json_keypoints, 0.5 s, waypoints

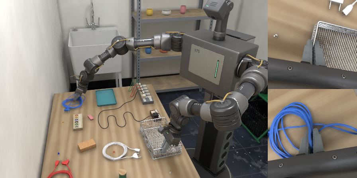R 621 -680 19, 38 -29 -88, -62 -79 0, 6. L 492 92 58, 33 -13 -93, -36 -93 0, 4. Base. Camera 1157 736 965, -51 -69 -51, -80 60 0
{"right": {"points": [575.4, -644.5, 123.9, 628.8, -669.6, 18.6, 613.0, -689.7, 18.5]}, "left": {"points": [451.9, 106.9, 170.0, 487.5, 80.5, 57.9, 495.9, 102.5, 57.9]}, "base": [0.0, 0.0, 0.000]}

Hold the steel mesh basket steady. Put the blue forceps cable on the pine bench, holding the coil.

{"right": {"points": [575.4, -644.5, 123.7, 637.7, -658.2, 18.5, 604.1, -701.2, 18.3]}, "left": {"points": [452.0, 106.8, 170.5, 488.2, 82.1, 58.4, 495.4, 100.7, 58.4]}}
